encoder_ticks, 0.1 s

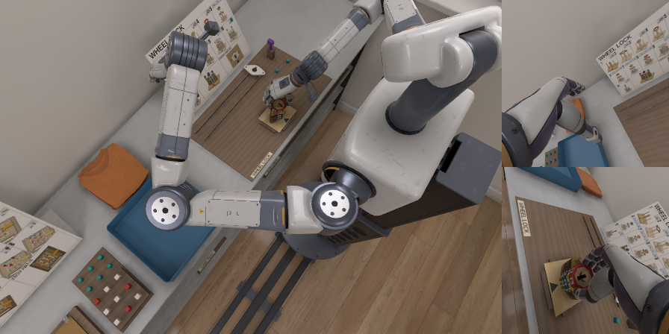R joints 76 57 -108 130 33 -47 51, 411 -127 940, 2 -3 -100, 73 69 0, 54, tips 15 12 125, 21 81 125, 4 82 125, -13 76 122, -28 78 109. L joints 88 37 -61 103 60 -99 56, 586 145 1242, 0 0 -100, -100 0 0, 96, tips 15 12 123, 21 -106 124, 4 -106 125, -13 -107 122, -28 -104 102. Torso joints 793. Base. Camera 126 401 1880, 22 -25 -94, -81 -59 -3
2910,2695,818,3532,2426,1517,2624,54,15,12,125,21,81,125,4,82,125,-13,76,122,-28,78,109,3044,2465,1352,3223,2736,921,2688,96,15,12,123,21,-106,124,4,-106,125,-13,-107,122,-28,-104,102,793,0,0,2048

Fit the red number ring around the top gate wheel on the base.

2907,2695,818,3530,2422,1518,2625,40,15,19,124,21,77,125,4,80,124,-13,76,122,-28,78,109,3044,2465,1352,3223,2736,921,2688,96,15,12,123,21,-106,124,4,-106,125,-13,-107,122,-28,-104,102,793,0,0,2048
